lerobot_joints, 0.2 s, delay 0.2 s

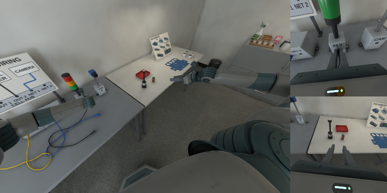R joints 102 95 -118 119 52 -24 -146, 581 -514 217, 80 17 -57, 21 -98 0, 34. L joints 73 23 -103 82 20 -74 -76, 818 183 61, 75 29 -60, 36 -93 0, 11. Torso joints 755. Base. Head -26 47. Camera 125 -38 680, 61 -30 -73, -44 -90 0
{"right_j1.pos": 101.6, "right_j2.pos": 95.0, "right_j3.pos": -118.2, "right_j4.pos": 119.5, "right_j5.pos": 52.3, "right_j6.pos": -24.4, "right_j7.pos": -145.8, "right_grip.pos": 27, "left_j1.pos": 73.2, "left_j2.pos": 22.8, "left_j3.pos": -103.2, "left_j4.pos": 82.5, "left_j5.pos": 20.1, "left_j6.pos": -73.7, "left_j7.pos": -75.6, "left_grip.pos": 8, "t1.pos": 755.0, "forward.pos": 0.0, "left.pos": 0.0, "turn_left.pos": 0.0, "pan.pos": -26.4, "tilt.pos": 47.0}

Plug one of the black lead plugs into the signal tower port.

{"right_j1.pos": 101.5, "right_j2.pos": 94.6, "right_j3.pos": -118.3, "right_j4.pos": 119.2, "right_j5.pos": 52.2, "right_j6.pos": -24.3, "right_j7.pos": -145.6, "right_grip.pos": 27, "left_j1.pos": 73.2, "left_j2.pos": 22.3, "left_j3.pos": -103.0, "left_j4.pos": 79.4, "left_j5.pos": 20.0, "left_j6.pos": -71.5, "left_j7.pos": -76.5, "left_grip.pos": 0, "t1.pos": 755.0, "forward.pos": 0.0, "left.pos": 0.0, "turn_left.pos": 0.0, "pan.pos": -26.4, "tilt.pos": 47.0}
